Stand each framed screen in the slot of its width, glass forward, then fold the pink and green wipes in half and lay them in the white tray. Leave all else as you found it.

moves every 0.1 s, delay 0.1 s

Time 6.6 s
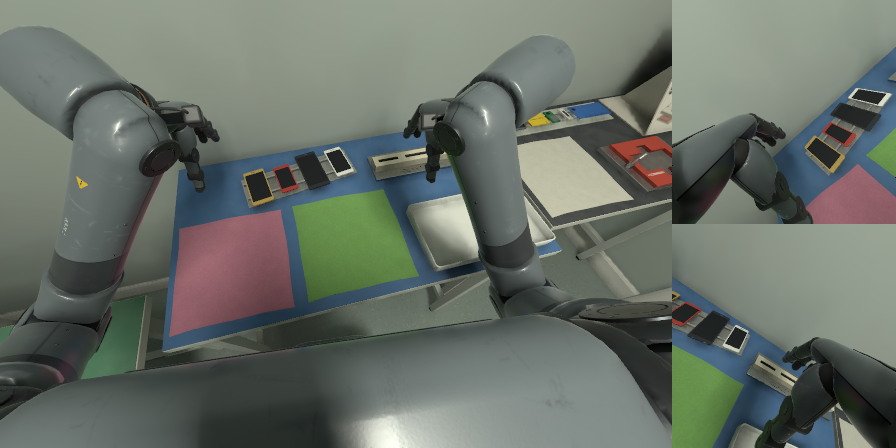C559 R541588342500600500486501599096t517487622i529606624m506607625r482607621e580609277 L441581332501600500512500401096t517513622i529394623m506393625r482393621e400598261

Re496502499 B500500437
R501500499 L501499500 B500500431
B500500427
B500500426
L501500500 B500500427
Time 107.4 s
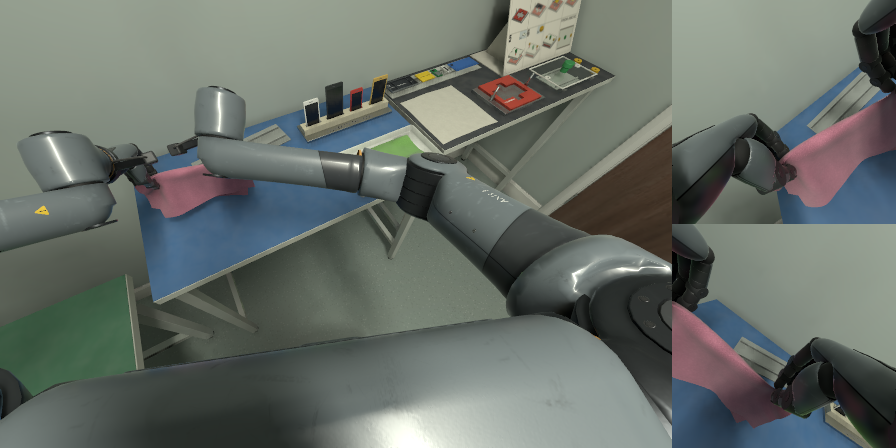C559 R438610363496599510453490588000t521538624i524554623m506549619r487557621e536577313 L399609344497600509545509411000t521461623i524445623m506451620r487443621e372530239

R552500521503500502500e549507499 L552498521504500502500
R552500520503500502500e546505497 L552499521504500502500
R552499521503500501500e545502494 L553499521504500502500
R553499522503500501500e543500492 L553499521503500502500
R552499522503500502500e542499490 L552499521503500501500
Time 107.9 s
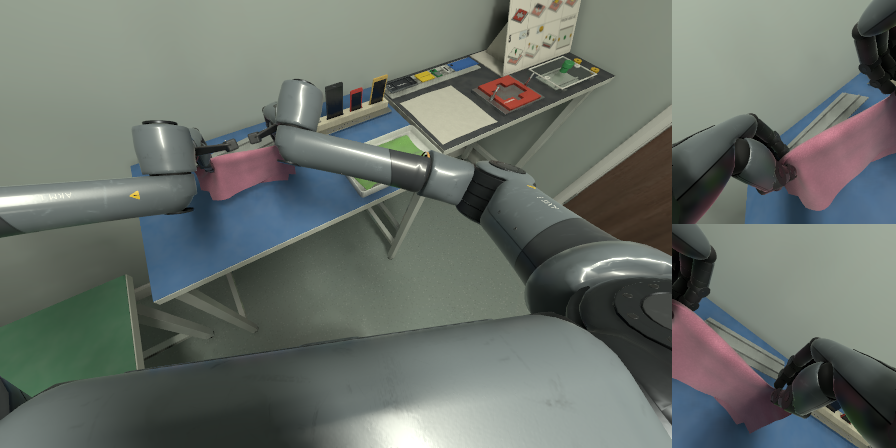C559 R466610375492598516453482587000t521538624i524554623m506549619r487557621e563581313 L428609355492598516545518412000t521461623i524445623m506451620r487443621e377538264

R552500521503500502500e540498488 L552499520504500501500
R552499521504500502500e538496487 L553498520504500502500
R552498521504500502500 L553498520504500502500
R553499521503500501500 L553498521504500502500
R552499521503500501500 L552499521504500502500
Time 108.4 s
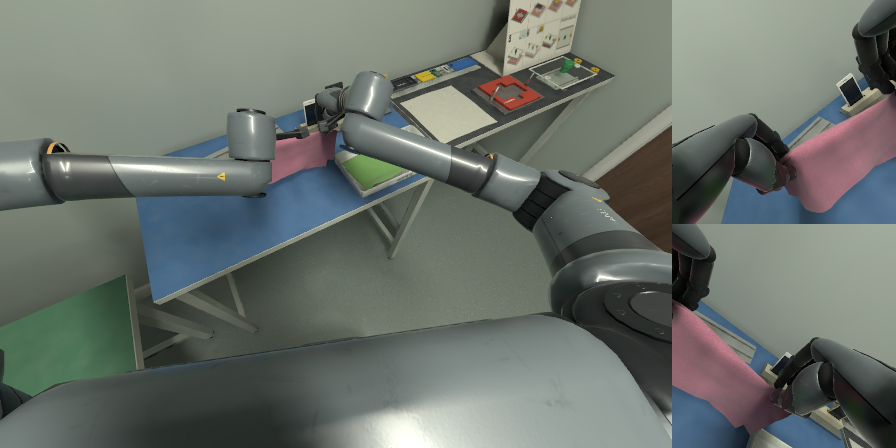C559 R494610387488597522454475585000t521538624i524554623m506549619r487557621e585580306 L457608367489597522544525414000t520461623i524445623m506451620r487443621e393546288

R552499521503500502500 L552499521504500502500e546507531
R552499521504500502500 L552498521504500501500e548505527
R552499521504500502500 L552498520504500501500e549506522
R552499521504500502500 L552499520504500502500e554507519
R552498522504500502500 L551498520504500502500e555507514
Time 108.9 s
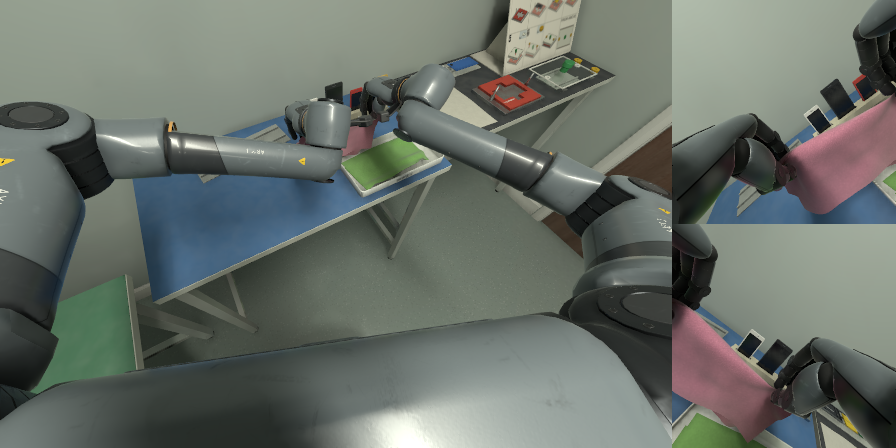C559 R523609399485595528454468583000t521538624i524554623m506549619r487557621e599574298 L485607378485595529544532416000t520461623i524445623m506451620r487443621e418551304

R552498522503500502500 L551499520504500502500e557506509
R551499521503500502500 L551499521504500501500e559506504
R547500520504500502500 L547500520505500501500e557505499
R539501520505500502500 L539501520505500502500
R521506518505500502500 L521506518506501503500
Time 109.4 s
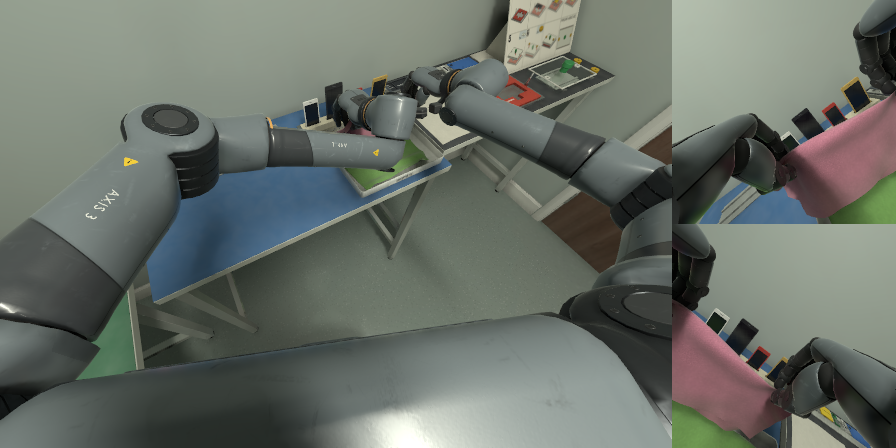C559 R550610411481592535455460580000t521538624i524554623m506549619r487557621e607565294 L512607390481592535543540419000t520461623i524445623m506451620r487443621e450554308

R503512515505500502500 L503512515506501502500
R495520508504500502500 L494520510504501501500
R497524502 L495525503502500500500
R503525495 L501525495
R508523489 L507523488
